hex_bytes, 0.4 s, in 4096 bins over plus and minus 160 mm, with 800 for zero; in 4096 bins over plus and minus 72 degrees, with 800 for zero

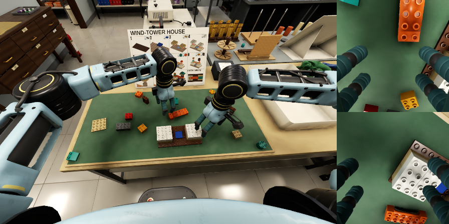R 161 436 250, -1 100 0, -81 -1 -58, 75, tips 19 -45 131, 19 46 131, -19 45 131, -19 -45 131. L -17 447 358, -1 100 -1, 38 0 -93, 55, tips 18 36 131, 19 -35 131, -19 -35 131, -19 36 131. Base. Head -4 54. Camera 532, 0 81 59, 100 0 0

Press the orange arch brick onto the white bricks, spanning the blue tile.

93D54F8498067FCC7D55F8008008008008008008008008008008008009E98C08CA800800800809800800800800800800800800800800800800800800800800800
